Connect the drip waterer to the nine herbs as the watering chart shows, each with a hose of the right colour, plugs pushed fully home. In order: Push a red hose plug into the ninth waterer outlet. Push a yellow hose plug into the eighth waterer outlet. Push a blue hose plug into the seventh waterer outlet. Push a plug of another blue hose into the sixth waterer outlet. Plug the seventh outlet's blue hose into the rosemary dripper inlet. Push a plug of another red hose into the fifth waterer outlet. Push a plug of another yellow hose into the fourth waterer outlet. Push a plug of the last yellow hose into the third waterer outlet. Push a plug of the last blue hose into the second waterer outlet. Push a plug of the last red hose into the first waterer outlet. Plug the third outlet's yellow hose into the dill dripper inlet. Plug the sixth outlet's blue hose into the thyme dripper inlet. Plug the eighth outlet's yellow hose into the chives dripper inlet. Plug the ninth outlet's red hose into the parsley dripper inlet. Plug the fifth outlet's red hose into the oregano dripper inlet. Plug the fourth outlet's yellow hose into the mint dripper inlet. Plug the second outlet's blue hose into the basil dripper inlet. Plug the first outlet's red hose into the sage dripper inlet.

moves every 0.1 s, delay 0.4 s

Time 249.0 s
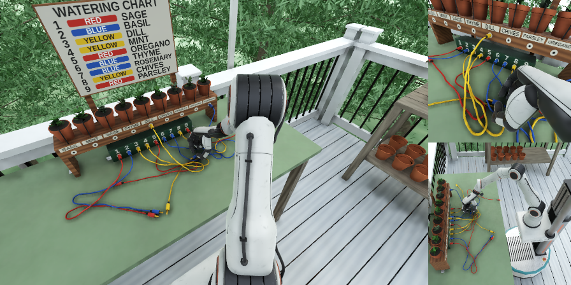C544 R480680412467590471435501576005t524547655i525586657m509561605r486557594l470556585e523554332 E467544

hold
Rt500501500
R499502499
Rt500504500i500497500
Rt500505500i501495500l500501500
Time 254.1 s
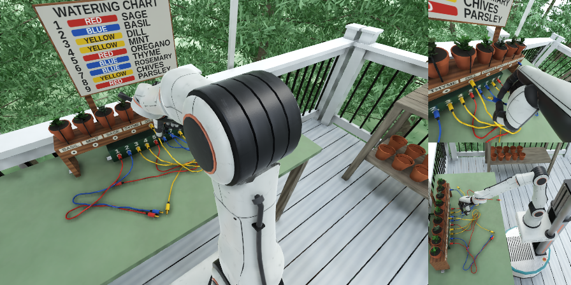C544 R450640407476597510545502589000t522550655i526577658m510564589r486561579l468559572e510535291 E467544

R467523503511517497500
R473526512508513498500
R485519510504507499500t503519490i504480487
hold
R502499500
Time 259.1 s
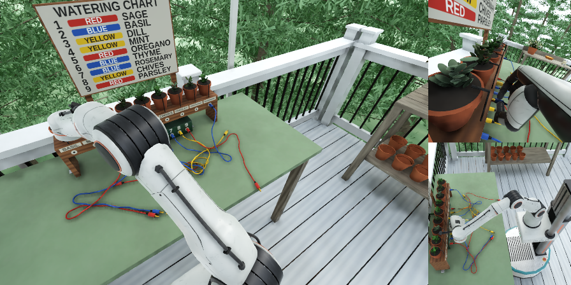C544 R417650415501592540587479545000t519550655i526577658m510564589r486562579l469560572e468561313 E467544

R506499493
R507498491
R506499493t505517492i503482489
Rt506519491i504481487
R502499499t505515493i502484490m500500499
Rt504511495i501489492l500500499
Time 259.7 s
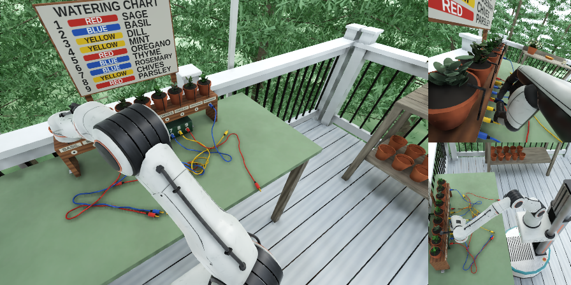C544 R418650413501591540587479545000t520550655i526577658m510564589r486562579l469560572e469560312 E467544

Rt503509496i499491494
Rl501500500
R501500500500501500500i502490494
R500503502501502500500m500500501
R500505504501503500500
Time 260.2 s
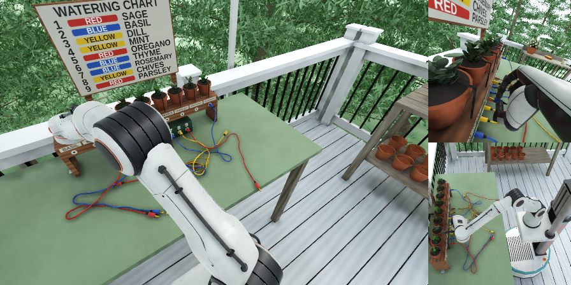C544 R419650411501591540587479545000t521550655i530576658m510564588r486562579l468560572e470558311 E467544

R500504505
R499500504
R498495502
R498494500
R498495501
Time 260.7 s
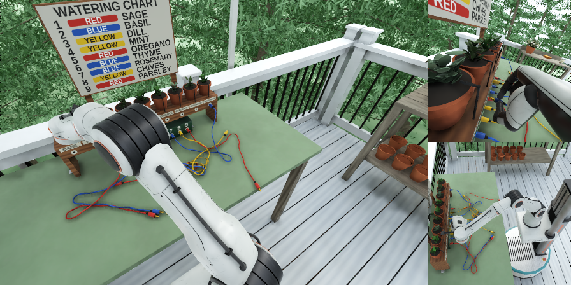C544 R419651412503591541588478543000t521550655i526577658m510564589r486562579l469560571e469560312 E467544

R498496502t503511495i502488493
Rt504513494i503487492
Rt504515493i503485490
Rt503516492i502483489
Rt503518491i501482488
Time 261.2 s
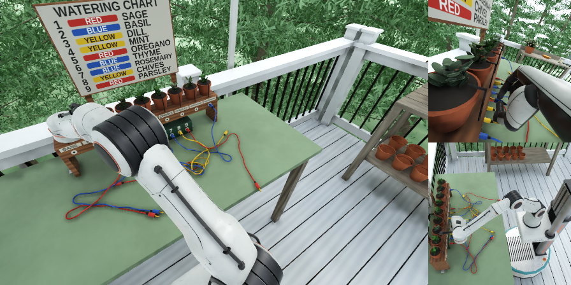C544 R418650413503591541588478542000t521550655i526577658m510564589r486562579l469560571e468562313 E467544

Ri501481488
Rt504519491
R504499497t504517491i502482488
R506499493t504514493i502485490
R505499494
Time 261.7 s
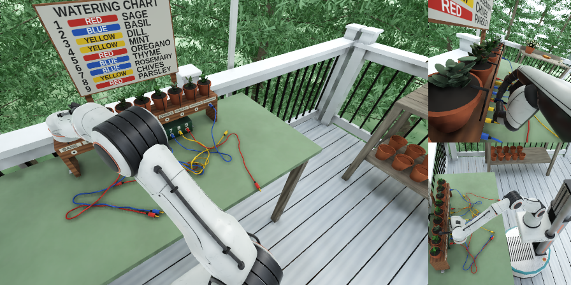C544 R417650414503591541588478542000t522550655i529577658m510564589r486562579l469560571e467562313 E467544

Rt502510495i498489493m500500499
Rt503513494i494489493
Rt503509496i496492495
R502499499i502490494
Ri502490494m500500501
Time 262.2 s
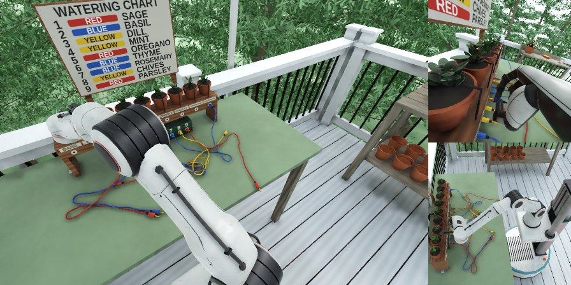C544 R418650412503591541588478543000t522550655i534576658m510564589r486562579l469560571e469560312 E467544

hold
hold
R500499500500499500500
R499500500499497500500
R499500501
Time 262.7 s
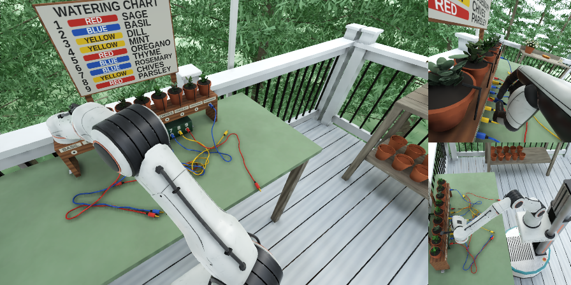C544 R419650412503591541588478542000t522550655i527577658m510564588r486562579l469560571e469560312 E467544

R499499503
R499499504
R500498503
R501498502
R501498502
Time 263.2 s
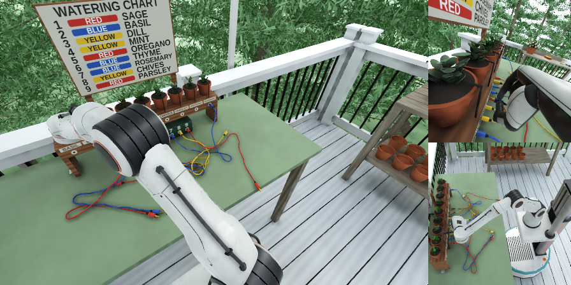C544 R418650412502591540587479545000t521550655i526577658m510564589r486562579l469560571e469560312 E467544

R500499502
hold
Rt502511495i502488493
Rt503513494i503487491
Rt503515493i503484490
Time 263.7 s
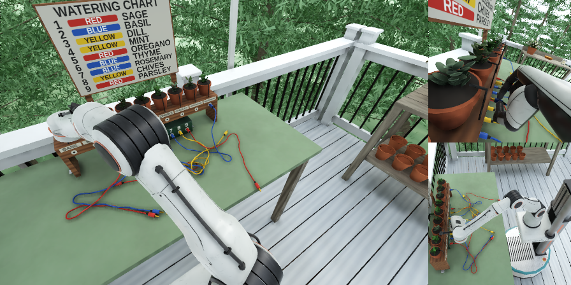C544 R417650414502592540587479545000t521550655i526577658m510564589r486562579l469560571e468561313 E467544

R503498487500496501500t503514494i503486491
R506496466500491502500t502515493i499485490
R501496451499486502500t503516492i496484490
R493500448498481503500t504518491i496483489
R485504450497477503500i499482488
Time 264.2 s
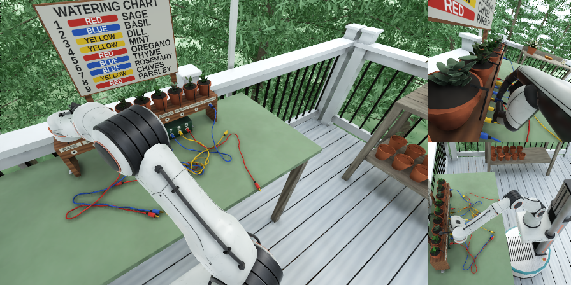C544 R417650414502592540587479545000t522550655i528577658m510564589r486562579l469560571e468561313 E467544

R483504452497477503500t507518491i502480486
R482503452497476503500
R482502452496476502500
R483502452496476502500
R482503452496476503500
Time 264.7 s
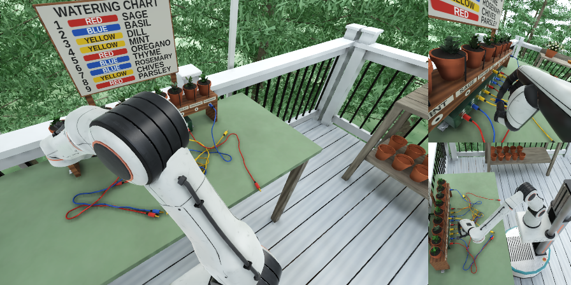C544 R414650391486592537570483569000t519550655i526578659m510564589r486562579l469560571e481546298 E467544

R482503454495477502500
R481503454495477502500
R481503453495476502500
R481503453495475501500
R481502454495476501500
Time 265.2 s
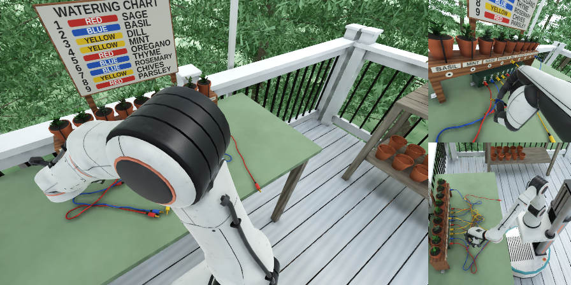C544 R402653363468592522533489594000t520550656i526577658m510564589r486562579l469560571e494538286 E467544

R480502453495476501500
R485502466497482501500
R494500486498492501500
R499499498
Rt506518490i503483489
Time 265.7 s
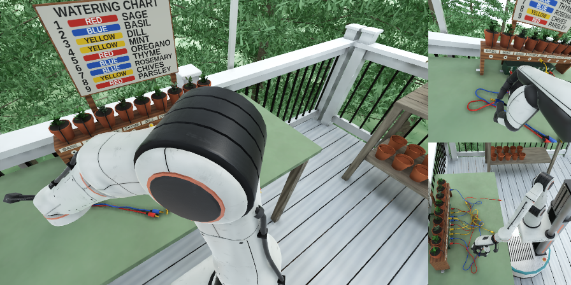C544 R392655339463593501494496600000t520549656i526577658m510564589r486562579l469560571e503535281 E467544

Rt506513493i503487493m500500499
Rt504510495i500491495
Rt503511495i499490494
R501499501t503510495i500491494
Ri501490494m499500501
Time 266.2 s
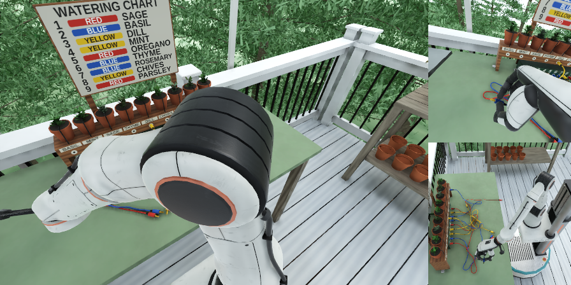C544 R387656326463592490473500596000t521550656i528577658m510564589r486562579l469560571e504535280 E467544

hold
hold
hold
B500495500
B500485500
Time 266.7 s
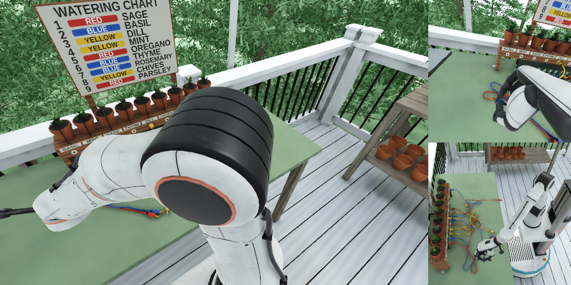C544 R387656326463592490473500596000t522549656i526577658m509564588r486562579l469560571e504535281 E467544

B500472500
B500461500
R502499501 B501451500
B501444500
B500440500
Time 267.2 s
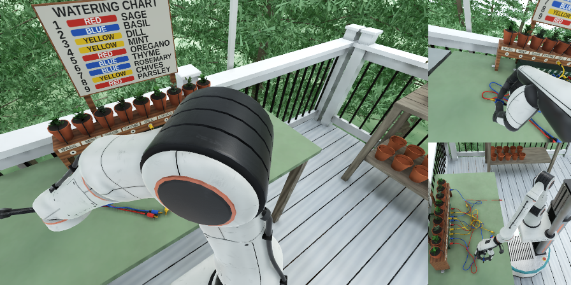C544 R388656327463592490473500596000t522549656i526577658m509564589r486562579l469560571e506535282 E467544

B500438500
B501437500
B501441500
B500446500
Rt501510495i502490494 B500453500
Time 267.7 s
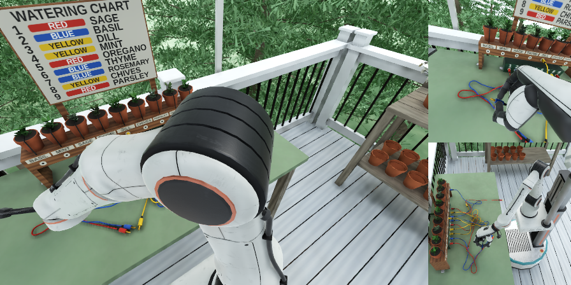C544 R388656327463592490473500596000t522549656i526577658m509564589r486562579l469560571e504535280 E467544

B500464500
B501474500
B500487500
hold
hold
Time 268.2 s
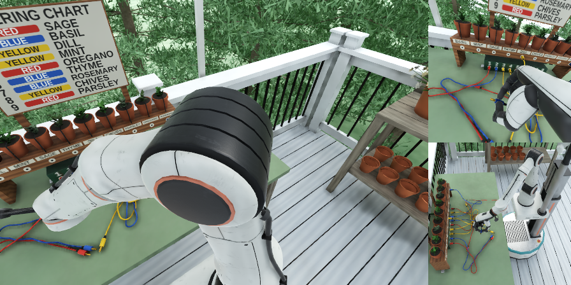C544 R387656326463592489473500596000t522549656i526577658m509564589r486562579l469560571e503535280 E467544

hold
hold
R502503500
R502521500
R503541501
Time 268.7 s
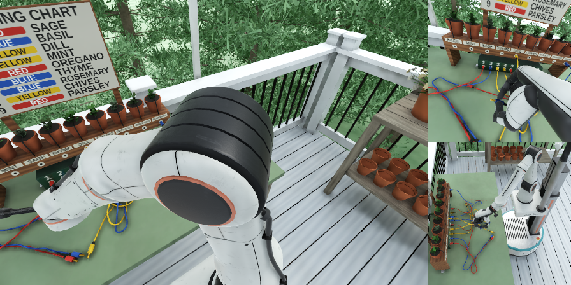C544 R387656327463592489473500596000t522549656i526577658m509564589r486562579l469560571e504535281 E467544

R503550501t501512494i502488493
R503548500t502514493i503486492
R503528500t502516492i503485491
R502509500t502518491i504483489
Rt502519490i504482488
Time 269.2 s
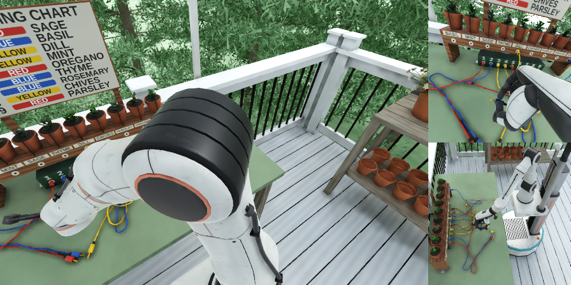C544 R388665327463592489473500596000t522549656i526577658m509564589r486562579l469560571e497537282 E467544

R501499500500500500500t501515492i503485491
Rt501511495i502489494m500500499
R501500500t501510495i502490494
R501503500
R501507500m500500501
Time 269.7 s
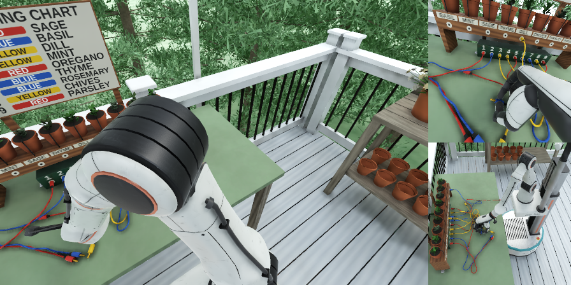C544 R388679327463592489473500596000t521549656i526577658m509564589r486562579l469560571e488540285 E467544

R501508501
R502506501
Rt501512495i502489494
R502503500t501514494i502488493
Rt502515493i503486492
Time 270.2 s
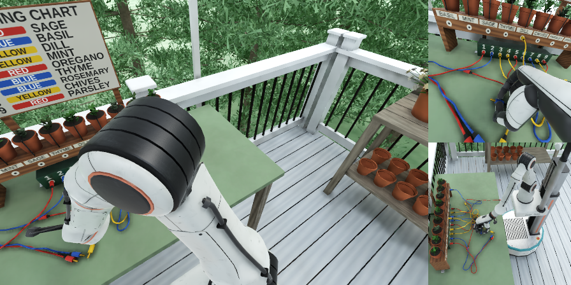C544 R388681327463592489473500596000t521549655i526577658m509564588r486562579l469560571e486541286 E467544

Rt502517492i503485491
Rt502516493
Rt500506498i501494497
Rt500499501i500501500
Rt500498501
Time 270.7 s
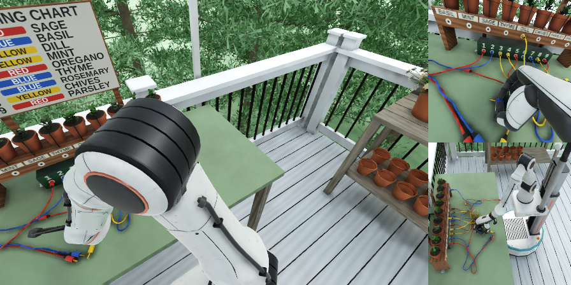C544 R388682327463592489473500596000t521549655i526577658m509564589r486562579l469560571e485541286 E467544

Rt500497500i500502500
Rt500497500i500503500
Rt500495500i499505500m500500501r500500501l500500501
Rt501491501i498512499m500498507r500499502l500499502
Rt502493501i499509499m500499508r500497509l500498506
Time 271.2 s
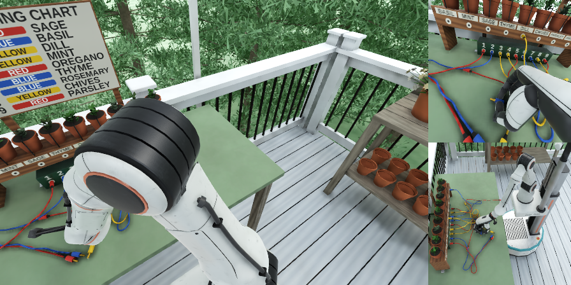C544 R388682327463592489473500596001t522549655i526578658m509564589r486562579l469560571e485541286 E467544

Rt502497500m500500509r500498505l501497509
Rt502500499i500500499m500500508r500498508l501499504
Rt501502499i500499500m500500503r500498507l502498505
Rt501504500m500500503r500499507l501498504
Rt500504500m500500503r500500503
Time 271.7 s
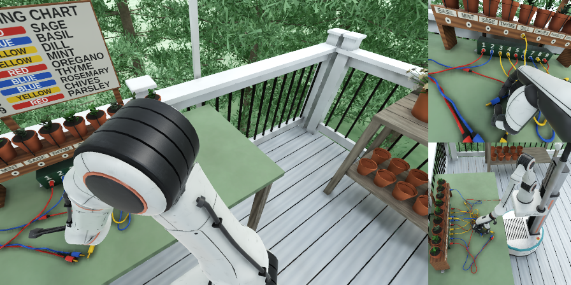C544 R389682327463592489473500596013t522540655i525588657m509563594r486561581l468559573e485541286 E467544

Rt500503500r500500501l500500502
R501495500m500499502
R501490500
R501486500m500500501
R502485500
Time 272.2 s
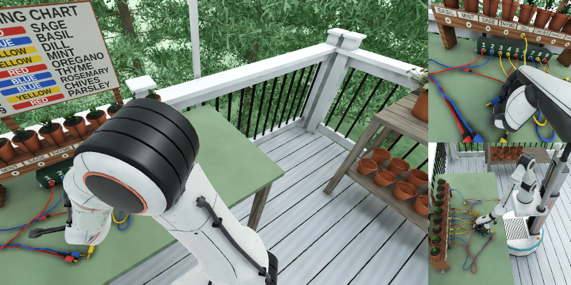C544 R389682327463592489473500596012t525542655i525590657m509562603r486557593l470555583e485541286 E467544

R510487501500500501500
R521490503499500502500
R527491504499500503500
R527492504499500503500
R518495502499500502500
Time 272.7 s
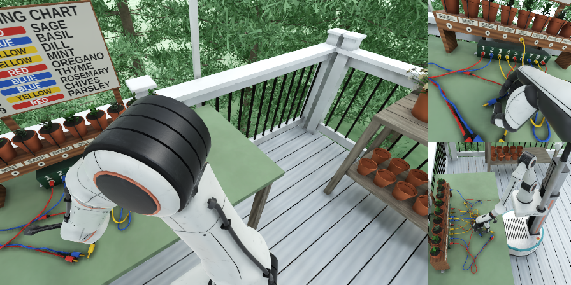C544 R389678327463592489473500596010t525544655i525590657m509562605r486557594l470555584e489540285 E467544

hold
hold
R501500500
hold
hold
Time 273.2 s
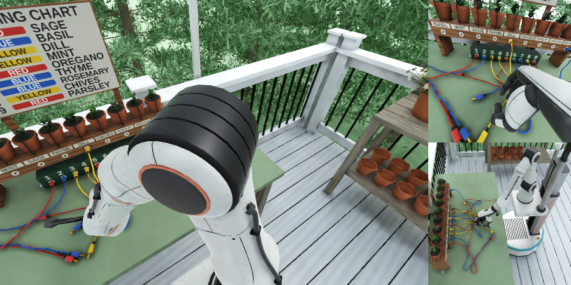C544 R399673328459590488473500596010t525544655i525590657m509562605r486557594l470555584e501536283 E467544

hold
R499499502499498498500
R498498503498495496500
R498497503497494495500
R498496502497495495500
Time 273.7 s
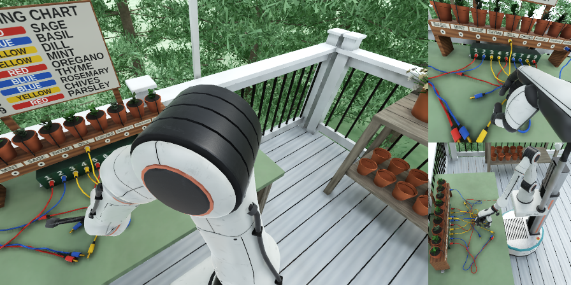C544 R400673328459590488473501596010t525544655i525590657m509562605r486557594l470555584e501536283 E467544

R498496502498495495500
R498496502499495496500
R498496503499495496500
R498497503498495496500
R498497502498495496500
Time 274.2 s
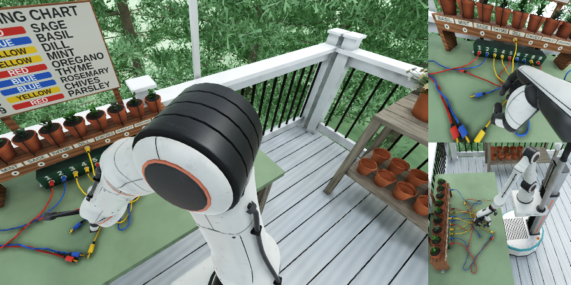C544 R399672329466592482467506594010t525544655i525590657m509562605r486557594l470555584e501536284 E467544

R498497502499495496500
R498496503499495496500
R497496504498493496500
R496495504498492496500
R496495503499491496500
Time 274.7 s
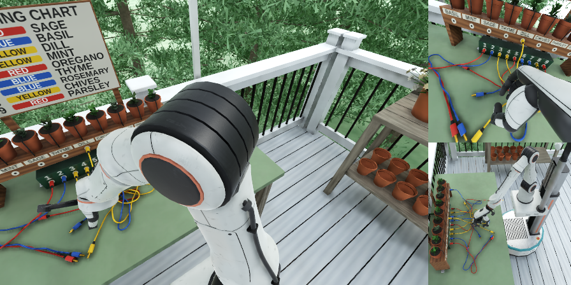C544 R398671330476594476459512590010t525544655i525590657m509562605r486557594l470555584e500536285 E467544

R495494503499489497500
R494493505500487499500
R493492506500486502500
R494493505500488504500
R495494505500490506500
